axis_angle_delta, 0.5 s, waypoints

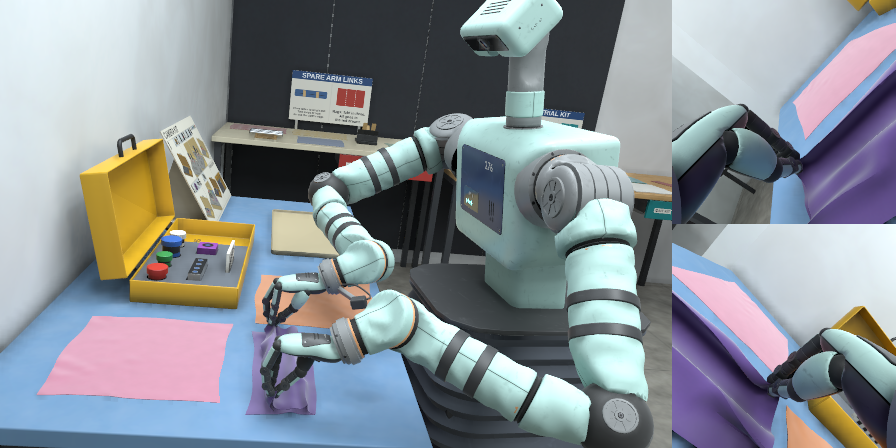R 475 38 35, 43 -3 -90, 90 -6 43, 0, tips 10 32 105, 18 39 104, 2 41 106. L 490 249 35, 43 -3 -90, -90 6 -43, 0, tips 12 -30 105, 16 -40 105, 5 -38 105. Base. Camera 567 955 488, -19 -94 -28, -98 17 11

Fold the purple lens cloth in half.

right position: 0.1 0.0 -0.1; rotation: 0.31 -0.77 0.56 0.1; thumb: 0.5 2.5 -1.0; index: -0.2 -1.4 -0.7; middle: 0.2 -0.8 -0.4
left position: 0.1 0.0 -0.1; thumb: 0.3 -2.5 -1.0; index: 0.0 1.0 -0.6; middle: -0.1 0.6 -0.4
base: 0.0 0.0 0.0
